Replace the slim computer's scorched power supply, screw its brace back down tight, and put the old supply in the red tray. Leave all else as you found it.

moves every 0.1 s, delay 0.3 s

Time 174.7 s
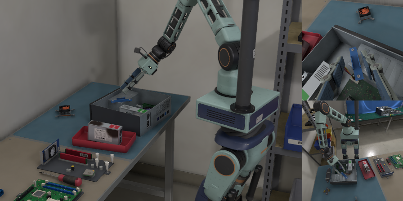C523 R470704769431571484477501597042e550581745

R496506499
R494512498
R493516497
R494517498
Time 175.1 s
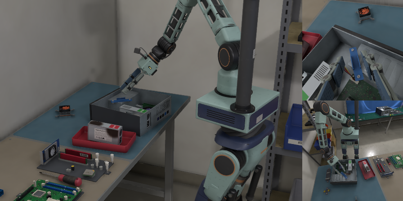C523 R470704768431570484477500597042e550581745

R496515499
R498512499
R500509499
hold
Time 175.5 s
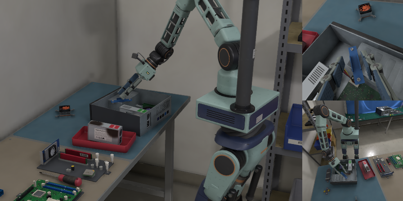C523 R467711768431571484477500597042e548585748

hold
hold
R500500500500499500472
hold
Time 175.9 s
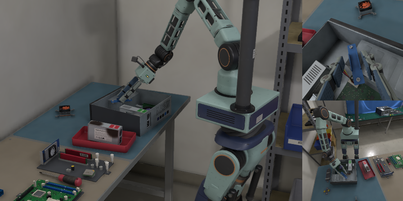C523 R467714767431570484477500597042e548588750

R500501500500500500500
R500500500
hold
hold
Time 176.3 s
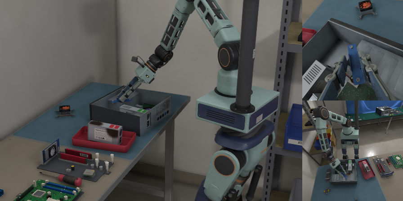C523 R467714768431570483476500597023e547589750

R500500500500500500491
hold
hold
hold
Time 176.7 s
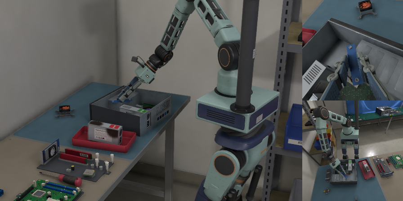C523 R467714767431570483477500597022e547589750

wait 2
R500498500
R500494500
R500488499
R501483497
R504479492500497499500
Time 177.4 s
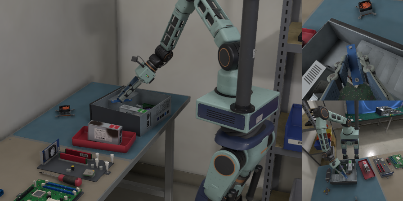C523 R467713768431570483477500597022e547588750

R506480487501492499500
R507486482501486499500
R509492479501482498500
R510496477500478498500
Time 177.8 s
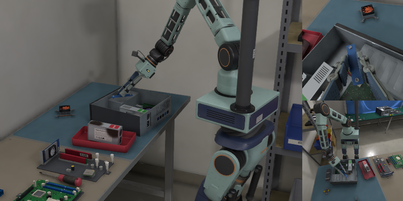C523 R468706765432571482474500596022e548583746

R509500478500476499500
R510502479500475499500
R510502479499475500500
R509501480498477501500
